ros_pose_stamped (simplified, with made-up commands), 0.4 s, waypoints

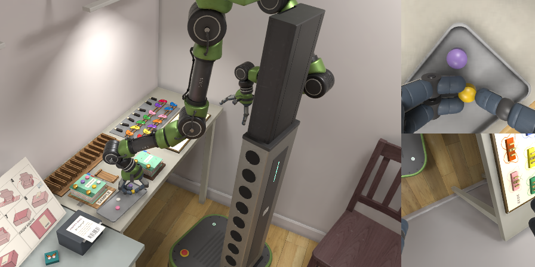R 189 -221 189, 41 0 -91, 91 0 41, 126, tips 0 -75 146, 12 74 147, -12 74 147. L 280 368 5, 0 -1 -100, -72 -69 0, 9, tips 0 15 129, 12 -11 131, -12 -11 131. Base. Camera -586 1140 1179, 47 -66 -59, -78 -62 8
right_pose: {position: {x: 0.1894, y: -0.2211, z: 0.1890}, orientation: {x: 0.692, y: 0.692, z: 0.147, w: 0.148}}
right_gripper: {position: 0.1261}
right_thumb: {thumb_x: 0.0000, thumb_y: -0.0749, thumb_z: 0.1456}
right_index: {index_x: 0.0115, index_y: 0.0737, index_z: 0.1467}
right_middle: {middle_x: -0.0115, middle_y: 0.0737, middle_z: 0.1467}
left_pose: {position: {x: 0.2799, y: 0.3678, z: 0.0049}, orientation: {x: 0.920, y: -0.391, z: 0.002, w: 0.002}}
left_gripper: {position: 0.0089}
left_thumb: {thumb_x: 0.0000, thumb_y: 0.0152, thumb_z: 0.1295}
left_index: {index_x: 0.0115, index_y: -0.0109, index_z: 0.1306}
left_middle: {middle_x: -0.0115, middle_y: -0.0107, middle_z: 0.1310}
base: {forward: 0.0000, left: 0.0000, turn_left: 0.000}

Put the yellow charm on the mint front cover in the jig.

right_pose: {position: {x: 0.1898, y: -0.2207, z: 0.1892}, orientation: {x: 0.692, y: 0.692, z: 0.146, w: 0.147}}
right_index: {index_x: 0.0115, index_y: 0.0736, index_z: 0.1468}
right_middle: {middle_x: -0.0115, middle_y: 0.0736, middle_z: 0.1468}
left_pose: {position: {x: 0.2893, y: 0.3543, z: 0.0439}, orientation: {x: 0.913, y: -0.407, z: 0.006, w: -0.010}}
left_gripper: {position: 0.0055}
left_thumb: {thumb_x: 0.0000, thumb_y: 0.0131, thumb_z: 0.1289}
left_index: {index_x: 0.0115, index_y: -0.0102, index_z: 0.1301}
left_middle: {middle_x: -0.0115, middle_y: -0.0089, middle_z: 0.1303}
